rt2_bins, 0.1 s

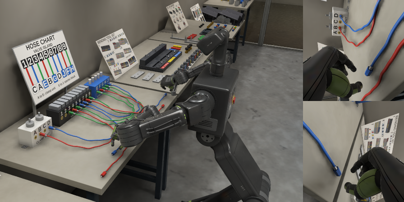R 379 -461 904, 8 -67 -74, 99 0 10, 14, tips 15 27 124, 15 67 125, 6 43 74, -10 40 66, -21 39 60. L 381 274 901, 12 66 -74, -99 7 -10, 14, tips 15 -26 124, 15 -67 125, 7 -43 74, -10 -40 66, -22 -39 60. Base. Camera -238 1544 1804, 31 -85 -43, -93 -36 5

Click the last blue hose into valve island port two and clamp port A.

0 131 128 126 128 129 128 220 128 128 128 128 128 128 128 128 128 128 128 128 128 128 128 132 128 127 128 129 128 218 128 128 128 128 128 128 128 128 128 128 128 128 128 128 128 129 128 128
